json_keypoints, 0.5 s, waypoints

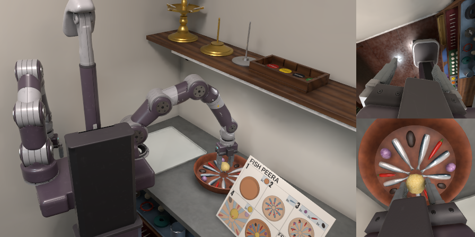R 5 -630 72, 0 0 -100, 13 99 0, 50. L 292 128 137, -1 0 -100, -26 -97 0, 94. Base. Camera -1173 246 1118, 78 -40 -48, -45 -89 3
{"right": {"points": [4.6, -629.3, 192.0, 0.6, -664.4, 72.1, 9.4, -594.8, 72.0]}, "left": {"points": [293.0, 128.0, 256.7, 277.4, 72.9, 136.9, 307.3, 183.0, 136.6]}, "base": [0.0, 0.0, 0.000]}

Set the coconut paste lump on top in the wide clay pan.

{"right": {"points": [2.8, -629.6, 170.7, -0.9, -663.3, 50.5, 7.9, -594.4, 51.0]}, "base": [0.0, -0.1, 0.000]}
